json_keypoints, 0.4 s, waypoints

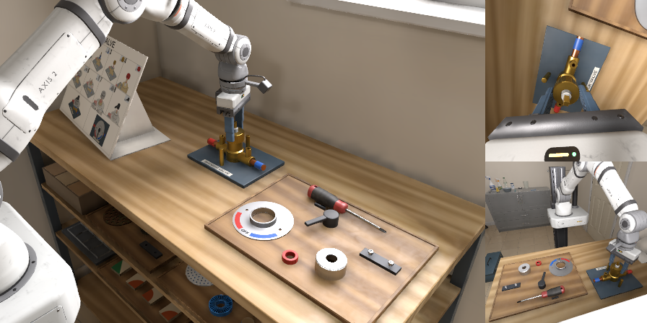R 717 86 92, 1 0 -100, -93 -37 -1, 49. Base. Camera -15 -664 639, 61 60 -52, 70 -72 -1
{"arm": {"points": [716.0, 85.8, 212.2, 749.2, 99.1, 92.6, 684.9, 73.3, 91.9]}, "base": [0.0, 0.0, 0.000]}

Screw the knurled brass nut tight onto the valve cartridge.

{"arm": {"points": [714.6, 85.2, 211.8, 742.2, 70.0, 92.3, 692.0, 102.4, 91.5]}, "base": [0.1, 0.0, 0.000]}
